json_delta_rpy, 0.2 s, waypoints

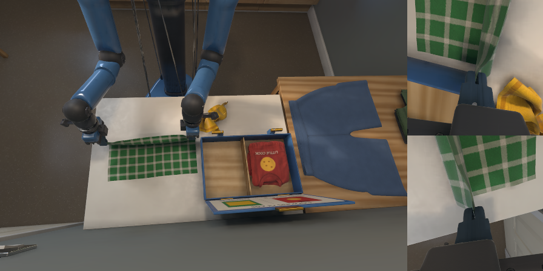R 490 -275 103, 18 0 -98, 98 0 18, 2. L 479 92 104, 18 0 -98, -98 0 -18, 2. Base. Camera 751 64 947, -31 9 -95, 6 100 7

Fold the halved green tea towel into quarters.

{"right": {"position": {"x": 22.0, "y": 0.5, "z": -2.0}, "rotation": {"roll": 0.1, "pitch": 2.5, "yaw": 0.0}, "grip": 0.01}, "left": {"position": {"x": 20.5, "y": 0.5, "z": -2.4}, "rotation": {"roll": 0.3, "pitch": 2.9, "yaw": 0.0}, "grip": 0.00}, "base": {"forward": -0.1, "left": -0.1, "turn_left": 0.0}}
